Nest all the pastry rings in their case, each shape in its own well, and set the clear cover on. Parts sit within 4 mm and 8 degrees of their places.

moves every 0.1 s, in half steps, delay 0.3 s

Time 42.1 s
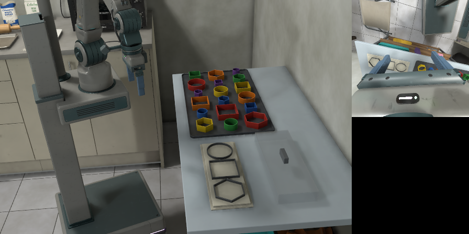C531 R459662566500600500464500593110e418570636

hold
B495500500
B483500500
B471500500
B469500500
B480500500
B493500497
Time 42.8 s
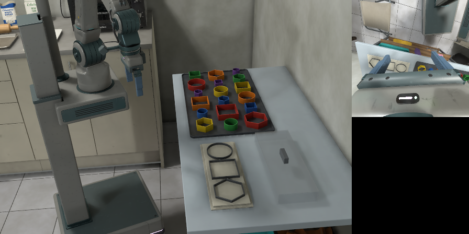C531 R456662565500600500464500593110e415570636

B501500491
B502500482
B501500472
B500500463
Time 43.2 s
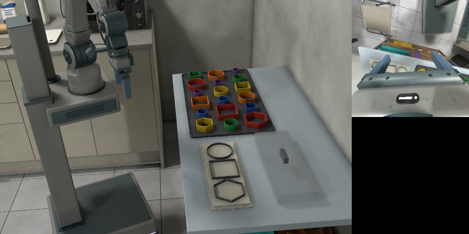C531 R448662562500600500464500593110e407570632

R499500498 B500500456
B500500449
B500500442
B500500435
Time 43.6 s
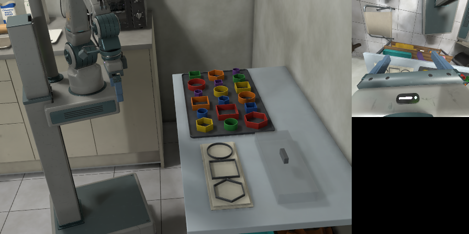C531 R441662557500600500472500596110e407570631

B500500429
B500500424
R498500501 B500500420
B500500416
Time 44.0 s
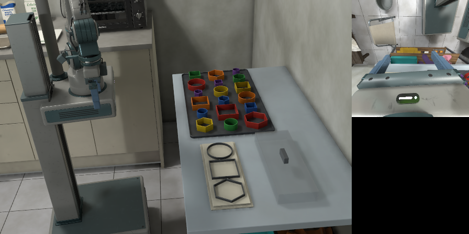C531 R425662548500600500488500599110e404570627

B500500413
B500500410
B500500409
B500500409
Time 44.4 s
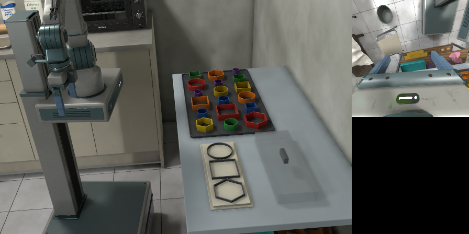C531 R402662540500600500510500599110e399570622

B500500410
B500500412
B500500415
B500500418
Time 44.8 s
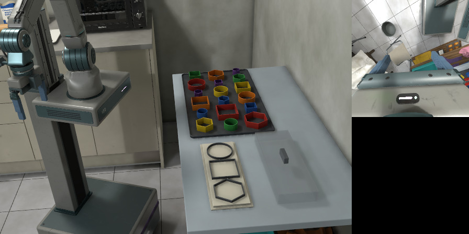C531 R374662538500600500535500594110e392570618

B500500422
B500500427
B500500433
B500500440
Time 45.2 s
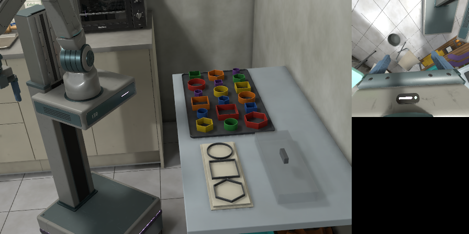C531 R349662542500600500556500583110e385570616

B500500447
B500500454
B500500462
R502500499 B500500470
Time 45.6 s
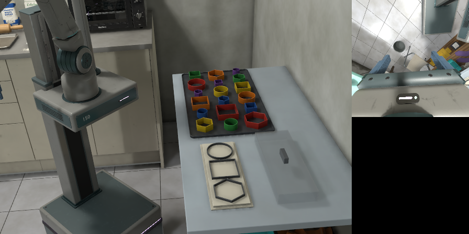C531 R330662550500600500570500571110e379570615

B500500479
B500500488
R502500499 B501500498
B503500508
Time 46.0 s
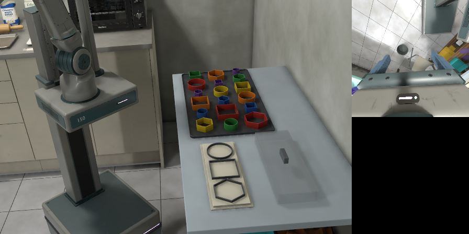C531 R321662555500600500577500563110e375570616

B506500518
B509500530
B513500541
R502500499 B517501551
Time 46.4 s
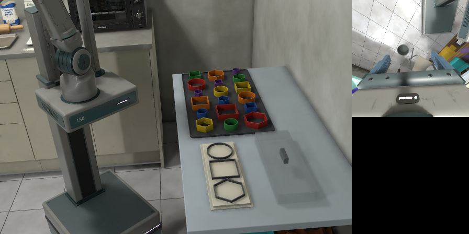C531 R321662555500600500578500563110e375570615

B520501559
B522501566
B524501572
B526502579
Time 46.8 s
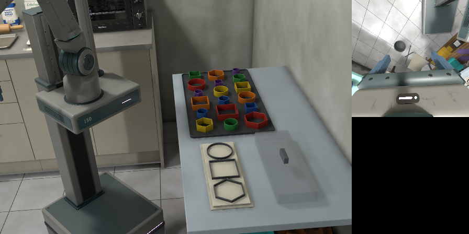C531 R336662544500600500569500572110e381570611

R502500499 B527502584
B528502586
B529502586
R501498502 B529502587
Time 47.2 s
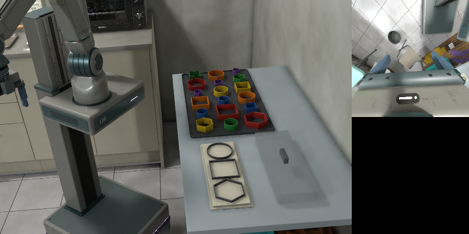C531 R365663530500600500553500585110e395570605

B529503587
B528502584
R500500500 B526502578
B524502570
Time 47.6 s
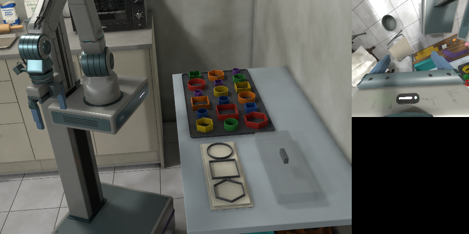C531 R402662522500600500532500595110e412570602

B522502566
R498500501 B519502557
B516501547
B513501537
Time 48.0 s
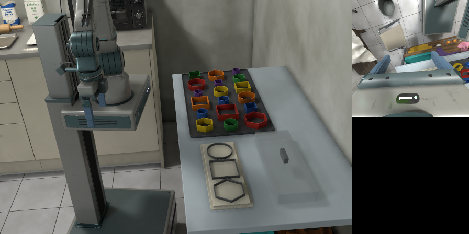C531 R436662522500600500510500599110e429570603

R497500499 B510501527
B506501518
R497500499
hold
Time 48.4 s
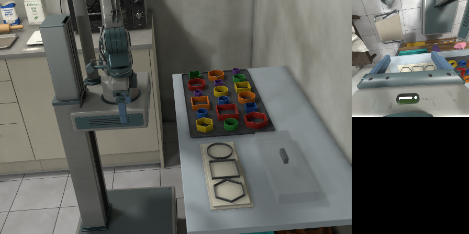C531 R455662526500600500497500600110e439570605

hold
hold
R502500503500500500460 B500500500
R508506519500502500460
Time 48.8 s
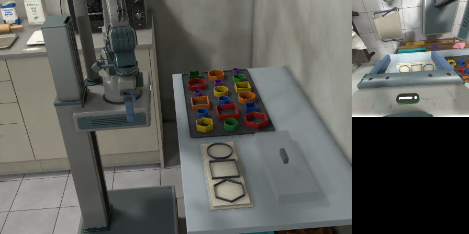C531 R458662526500600500495500600110e442570606

R515514540500506500460
R526522567500510500480
R535530587500514500500
R540534601500520500500
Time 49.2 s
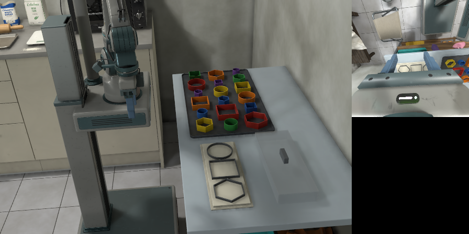C531 R459663529500600500496500600065e442570607

R543536606500526500500
R543536606500532500500
R543536606500534500500
R540534606502536499500
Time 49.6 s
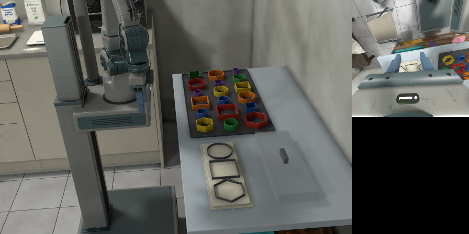C531 R466670547500600499508501600050e439568617

R540534606502536499500
R540536606502538499500
R543536606500536500500
R543536606500536500500
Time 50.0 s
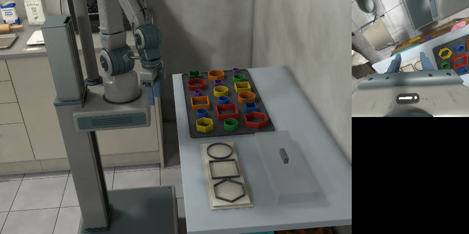C531 R474677568500600499532501595050e435567627

R536528585503530501500
R520514544
R508504512502506499500
hold
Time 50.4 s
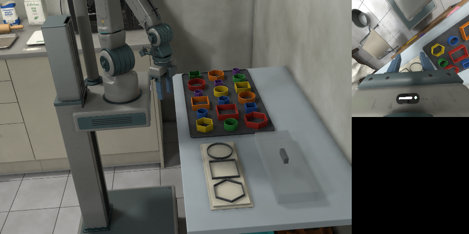C531 R482684590500600499554501584050e433567633

hold
hold
hold
R502500503
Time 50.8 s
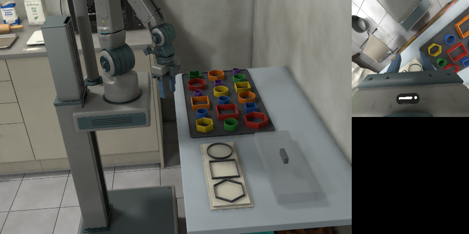C531 R484685593500600499558501581050e433567634

R503500505
hold
hold
hold
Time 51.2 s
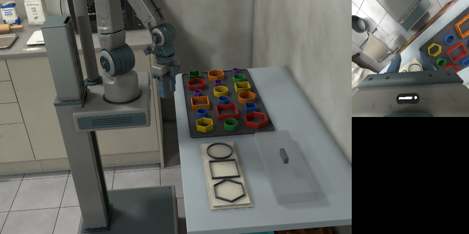C531 R484685593500600500558500581050e433567634

R503502505501502502500
R504504507
hold
hold
hold
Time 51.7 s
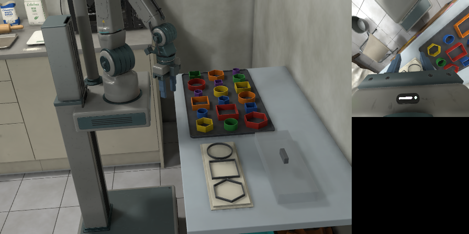C531 R484685594499600500559500581050e433567633

R506502506500502500500
hold
R503500505
hold
hold
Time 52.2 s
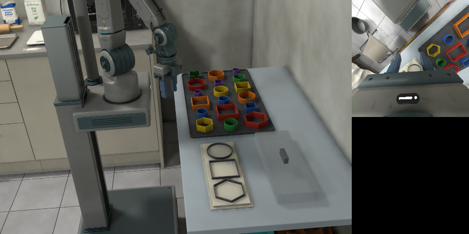C531 R485686595499600500560500580050e434567633

hold
R505502504
R504504507500502500500
R503502505
hold
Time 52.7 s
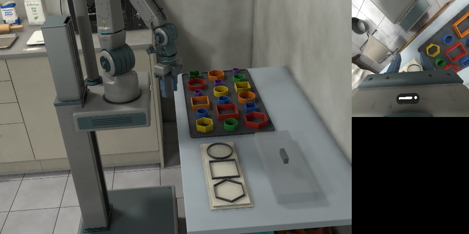C531 R485686595499600500560500580050e434567633

hold
R503502505
R504502507501502502500
R503502505
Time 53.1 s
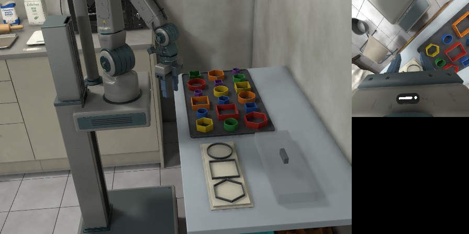C531 R486686596499600500560500580050e434567633

R502500499500500500500
hold
hold
hold
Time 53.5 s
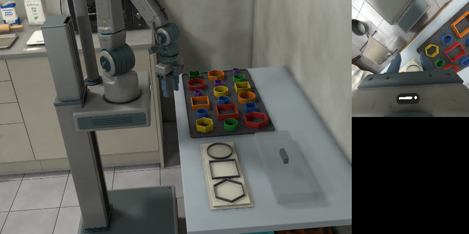C531 R487687597498600501561501579050e435567632

R504504507500502500500
R506504508
hold
hold
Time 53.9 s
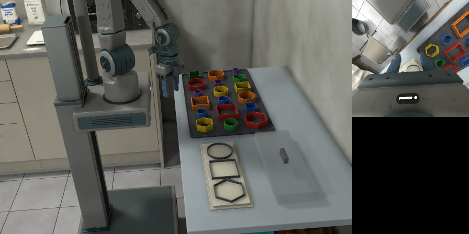C531 R487687597499600500561500579050e435567632

hold
R504502507501502502500
R506502508
hold
hold
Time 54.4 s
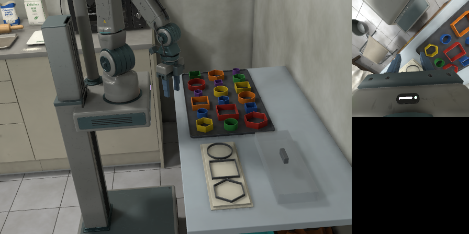C531 R487687598499600500561500579050e435567632

hold
R504504507500502500500
R506504508
hold
hold
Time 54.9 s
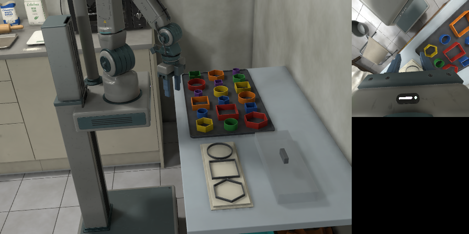C531 R488687599498600501562501579050e436567631

hold
R508504512500504500500
R508506516
hold
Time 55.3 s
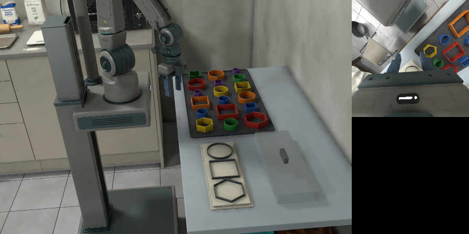C531 R489688600498600501563501578050e436567631

R501500502
hold
hold
hold
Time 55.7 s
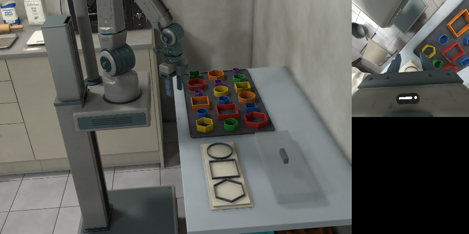C531 R490689602498600501564501577050e437567631

R506506513501502502500
R508506516501504502500
R507504510
hold
hold
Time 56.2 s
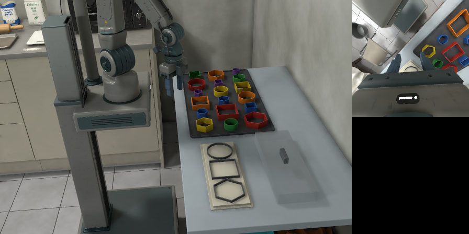C531 R490689603498600501564501577050e437567630

R508506512500502500500
R508506516
R505504511500502500500
hold
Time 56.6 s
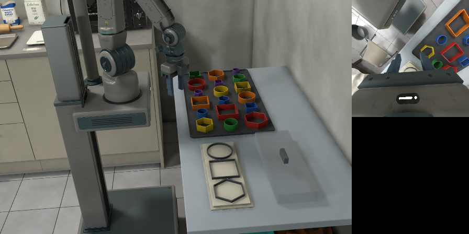C531 R491689604497600501565501576050e438567630

hold
hold
R508506512501502502500
R507506514501504502500
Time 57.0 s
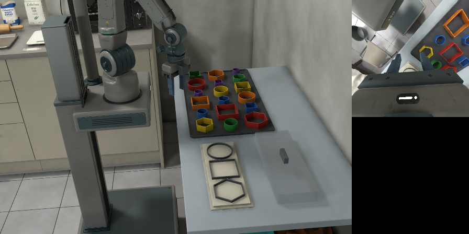C531 R492690606497600501566501575050e439567629

R506504508500502500500
hold
hold
hold
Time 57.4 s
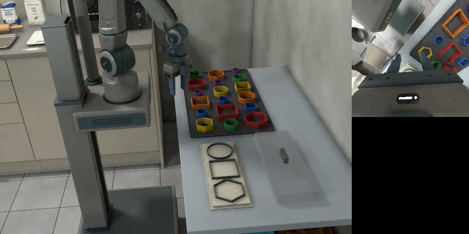C531 R493691608496600502568501574050e440567629

R507508514500504500500
R508508519
hold
hold
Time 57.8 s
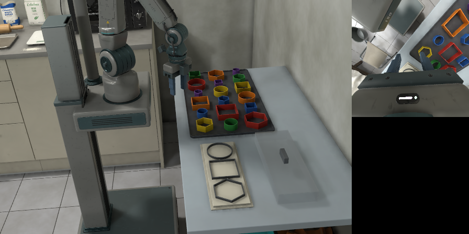C531 R493691608497600502568501574050e440567629

hold
R508508516501504502500
R516514530501508502500
R513512527
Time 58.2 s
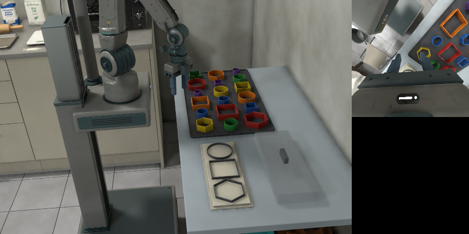C531 R494692611497600502569501573050e441567628

R505506511500504500500
hold
hold
hold
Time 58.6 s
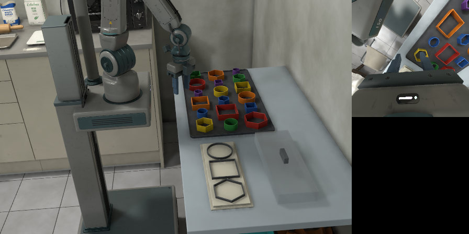C531 R496694615496600502572501570050e444567626

R506506515500504500500
R514516534498508501500
R522528558498516501500
R527538576499524498500
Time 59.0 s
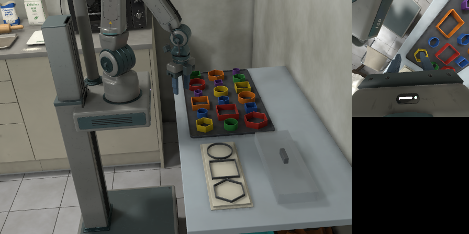C531 R496694615496600502572501569050e444567626

R526544589499530498500e568514478
R528548595499532498500
R531548595499532498500
R531548595499532498500
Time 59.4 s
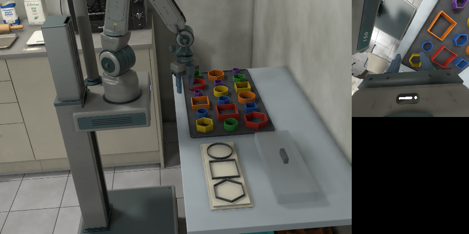C531 R500701628497600501580502560050e452569624

R531546595498534497500
R531546595498534497500
R531546595499532498500
R531546595501532497500
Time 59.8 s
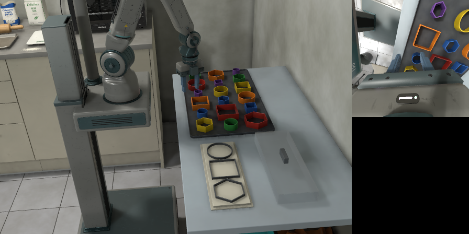C531 R506710647497600501591502541050e469573625

R529544589501532497500
R525540580499528498500
R520530561499522498500
R514520542499514498500
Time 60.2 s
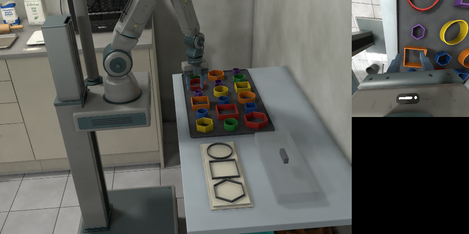C531 R512720666499600500598501519050e483581639

R506508520
hold
R500500500
hold
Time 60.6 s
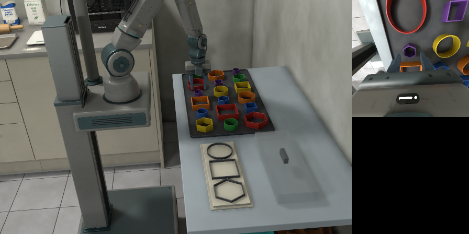C531 R515725678500600499600500505050e488587651

hold
R498518497500502500500
R495536496
R496544498
R497534499
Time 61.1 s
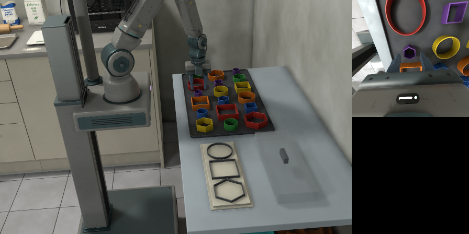C531 R516726678500600500600500505050e489588653

R499520498
hold
hold
R500498500500500500483
